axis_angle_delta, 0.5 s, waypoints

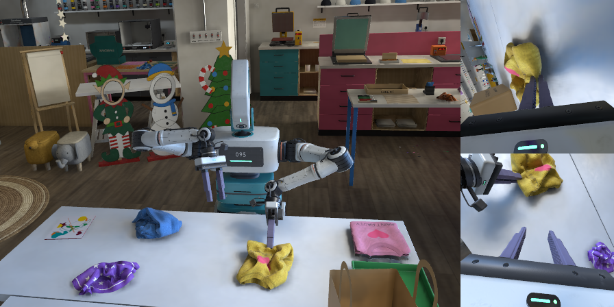R 424 -63 953, 39 18 -90, 76 -62 21, 55. L 507 159 791, 82 0 -58, -58 0 -82, 7. Base. Camera 1930 280 1725, -92 -17 -35, -17 99 -4

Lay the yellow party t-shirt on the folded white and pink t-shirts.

right position: 2.6 8.9 -5.6; rotation: -0.20 -0.63 0.75 34.1
left position: 0.0 0.0 0.0; gripper: 0.7
base: 0.0 0.0 0.0
